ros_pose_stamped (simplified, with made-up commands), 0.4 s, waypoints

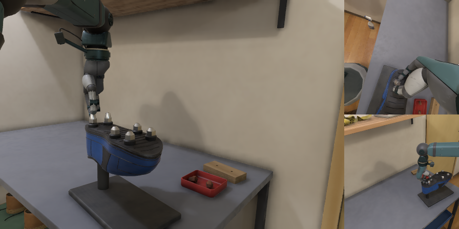R 348 432 217, -11 -59 -80, 15 79 -60, 12, tips 14 28 124, 15 65 126, 7 44 70. Base. Camera 209 -186 328, 51 84 -17, 86 -51 4
pose: {position: {x: 0.3475, y: 0.4317, z: 0.2174}, orientation: {x: -0.089, y: -0.945, z: 0.315, w: 0.029}}
gripper: {position: 0.0120}
thumb: {thumb_x: 0.0144, thumb_y: 0.0275, thumb_z: 0.1242}
index: {index_x: 0.0152, index_y: 0.0653, index_z: 0.1261}
middle: {middle_x: 0.0068, middle_y: 0.0436, middle_z: 0.0695}
base: {forward: 0.0000, left: 0.0000, turn_left: 0.000}

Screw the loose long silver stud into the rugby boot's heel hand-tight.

pose: {position: {x: 0.3417, y: 0.4305, z: 0.2174}, orientation: {x: 0.326, y: -0.890, z: 0.300, w: -0.108}}
thumb: {thumb_x: 0.0145, thumb_y: 0.0269, thumb_z: 0.1242}
index: {index_x: 0.0152, index_y: 0.0659, index_z: 0.1251}
middle: {middle_x: 0.0068, middle_y: 0.0436, middle_z: 0.0715}
